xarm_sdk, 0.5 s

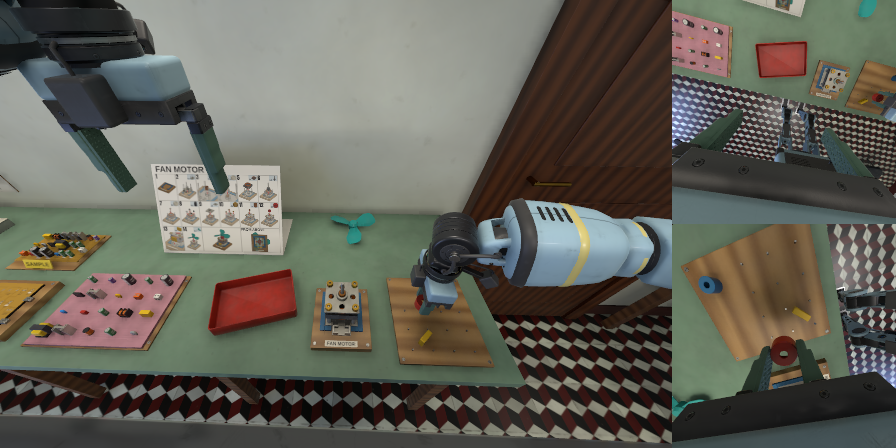R 418 -191 125, 0 -1 -100, -100 9 0, 33. L 377 212 463, 0 0 -100, 0 -100 0, 110. Base. Head 2 42. Camera 146 3 607, 74 3 -67, 3 -100 0
right.set_servo_cartesian([418.0, -191.1, 124.6, -179.9, -0.7, -95.4])
right.set_gripper_position(257)
left.set_servo_cartesian([377.2, 211.9, 462.6, 180.0, 0.1, 0.1])
left.set_gripper_position(850)
base.move(0.0, 0.0, 0.0)
head.move(1.9, 42.1)

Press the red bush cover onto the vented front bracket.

right.set_servo_cartesian([432.7, -76.5, 179.7, -180.2, -0.5, -37.8])
right.set_gripper_position(182)
left.set_servo_cartesian([376.9, 211.9, 463.3, 179.9, 0.1, 0.1])
